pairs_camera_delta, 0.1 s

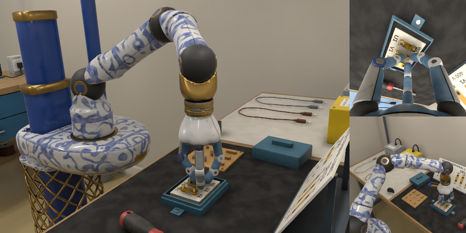R 57 135 726, 5 95 30, 80 14 -58, 15, tips 0 -15 147, 13 8 147, -13 8 146. Base. Camera 402, -5 -95 -31

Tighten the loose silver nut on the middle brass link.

position x=+0 y=+0 z=+0 rotation rx=-1.4 ry=-26.3 rz=-8.5 grip=+1 index index_x=+0 index_y=+0 index_z=+0 middle middle_x=+0 middle_y=+0 middle_z=+0 | base forward=+0 left=+0 turn_left=+0.0
